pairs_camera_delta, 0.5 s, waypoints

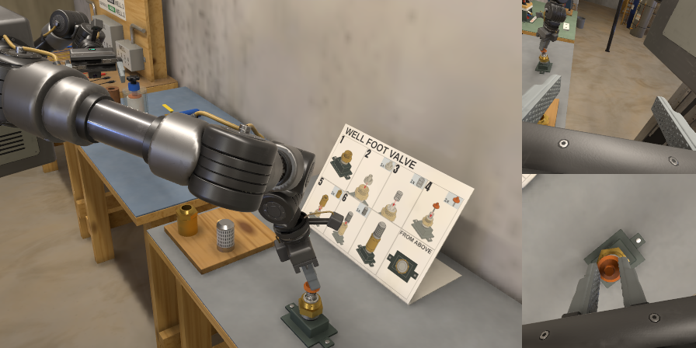R 105 213 1041, 33 81 49, 12 48 -87, 24. L -409 -239 1272, 34 64 -69, -93 12 -35, 110. Camera 1601, 2 -88 -48

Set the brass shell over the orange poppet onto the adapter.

R: position x=-4 y=-18 z=-5 rotation rx=-0.2 ry=-0.6 rz=+0.0 grip=+3 | L: position x=+0 y=+0 z=+0
